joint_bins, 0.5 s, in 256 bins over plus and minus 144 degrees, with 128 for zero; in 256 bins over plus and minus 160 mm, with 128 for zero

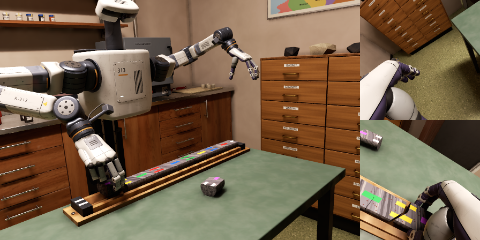R joints 64 95 -82 134 49 -47 67, 418 -351 56, 2 17 -98, 99 -16 -1, 41, tips 15 18 124, 24 73 125, 6 74 125, -10 43 56, -22 42 51. L joints 61 107 -40 123 95 -69 23, 400 440 267, 0 0 -100, -100 0 0, 96, tips 15 12 123, 21 -106 124, 4 -106 125, -13 -107 122, -28 -104 102. Torso joints 686. Base. Camera 1024 -783 366, -62 75 -21, 78 63 -6

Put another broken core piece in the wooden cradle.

127 127 127 128 125 128 130 69 128 128 128 128 128 128 128 128 128 128 128 128 128 128 128 128 128 128 128 128 128 128 255 128 128 128 128 128 128 128 128 128 128 128 128 128 128 128 128 128 128 128
